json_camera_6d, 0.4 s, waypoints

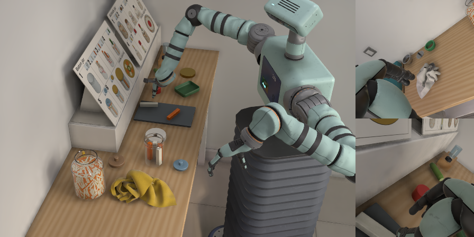R -115 -119 2279, -28 76 59, 0 -62 79, 14, tips 12 21 105, 13 57 105, 5 37 62. L 142 143 1366, -2 79 61, 98 -10 16, 81, tips 13 10 103, 18 -89 104, 3 -90 105. Base. Camera 1383, 2 -79 -61
{"right": {"position": [-0.115, -0.119, 2.279], "rotation": [-0.961, -0.214, -0.174, -0.005, -0.618, 0.786], "gripper": 0.014, "thumb": [0.012, 0.021, 0.105], "index": [0.013, 0.057, 0.105], "middle": [0.005, 0.037, 0.062]}, "left": {"position": [0.142, 0.143, 1.366], "rotation": [-0.185, -0.606, 0.774, 0.982, -0.100, 0.157], "gripper": 0.081, "thumb": [0.013, 0.010, 0.103], "index": [0.018, -0.089, 0.104], "middle": [0.003, -0.090, 0.105]}, "base": [0.000, 0.000, 0.000]}

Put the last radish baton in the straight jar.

{"right": {"position": [-0.172, -0.084, 2.288], "rotation": [-0.961, -0.215, -0.173, -0.003, -0.618, 0.786], "gripper": 0.014, "thumb": [0.013, 0.021, 0.105], "index": [0.013, 0.057, 0.105], "middle": [0.005, 0.037, 0.061]}, "left": {"position": [0.142, 0.143, 1.367], "rotation": [-0.186, -0.606, 0.774, 0.982, -0.100, 0.158], "gripper": 0.081, "thumb": [0.013, 0.010, 0.103], "index": [0.018, -0.089, 0.104], "middle": [0.003, -0.090, 0.105]}, "base": [0.000, 0.000, 0.000]}
